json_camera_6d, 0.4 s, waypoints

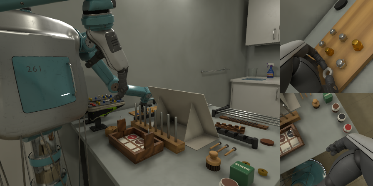R -96 -37 427, -46 56 69, 72 69 -9, 96, tips 15 -12 123, 21 106 124, 4 106 125. L 32 171 1301, 5 98 19, 41 15 -90, 8, tips 19 -30 107, 18 -62 108, 7 -44 64. Base. Camera 416, -4 -98 -18
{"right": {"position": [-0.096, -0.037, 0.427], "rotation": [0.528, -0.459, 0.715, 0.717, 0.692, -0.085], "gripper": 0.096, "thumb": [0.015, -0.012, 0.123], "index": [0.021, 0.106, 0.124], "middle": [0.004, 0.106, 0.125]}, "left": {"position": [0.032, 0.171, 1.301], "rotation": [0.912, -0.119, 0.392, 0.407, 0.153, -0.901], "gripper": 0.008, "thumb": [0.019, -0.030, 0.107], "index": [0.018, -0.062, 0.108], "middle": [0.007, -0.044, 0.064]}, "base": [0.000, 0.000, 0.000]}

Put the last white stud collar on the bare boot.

{"right": {"position": [-0.096, -0.038, 0.426], "rotation": [0.528, -0.459, 0.715, 0.717, 0.692, -0.085], "gripper": 0.096, "thumb": [0.015, -0.012, 0.123], "index": [0.021, 0.106, 0.124], "middle": [0.004, 0.106, 0.125]}, "left": {"position": [0.030, 0.146, 1.296], "rotation": [0.912, -0.116, 0.393, 0.407, 0.152, -0.901], "gripper": 0.000, "thumb": [0.018, -0.039, 0.102], "index": [0.020, -0.050, 0.102], "middle": [0.007, -0.045, 0.063]}, "base": [0.000, 0.000, 0.000]}
